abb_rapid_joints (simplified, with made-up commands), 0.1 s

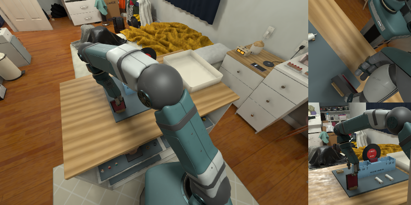R joints -44 33 73 93 -171, 449 345 136, 28 14 -95, -77 -56 -31, 41, tips 15 19 124, 21 74 125, 4 74 125. Torso joints 476. Base. Camera 15 170 628, 62 -3 -78, -4 -100 0
MoveAbsJ [-43.7,32.8,73.4,92.9,-171.0], v10, fine, tool0;
g_MoveTo 40.7;
Set_thumb [15.1,18.5,124.3];
Set_index [20.9,74.1,125.5];
Set_middle [3.8,74.4,125.1];
Set_torso [476.1];
Set_base [0.0,0.0,0.0];

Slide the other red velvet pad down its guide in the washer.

MoveAbsJ [-43.6,33.5,74.9,90.5,-171.0], v100, fine, tool0;
g_MoveTo 32.7;
Set_thumb [15.0,22.0,124.3];
Set_index [20.9,69.1,125.5];
Set_middle [3.8,69.4,125.1];
